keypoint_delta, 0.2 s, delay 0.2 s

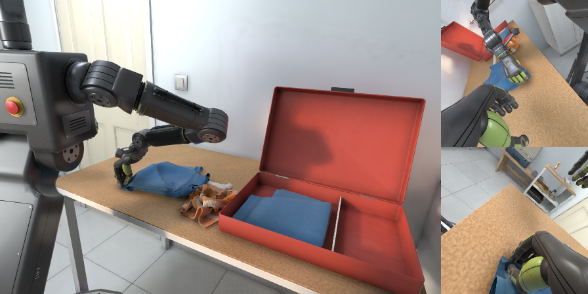R -363 487 923, 3 100 -2, -90 4 44, 0, tips 16 45 120, 20 58 124, 4 57 123, -12 59 122, -27 61 109. L -572 329 1041, 1 100 0, -94 0 35, 49, tips 15 -15 125, 21 -79 125, 4 -79 125, -13 -79 122, -28 -81 110. Base. Camera 501, 1 33 95, 100 -4 0

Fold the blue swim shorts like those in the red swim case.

R502500498501501500501501500t501515493i500487496m501494499r500495500l499496500 L500500500496500501504500498i500500500m500501500r500500500l500500500 B500500500
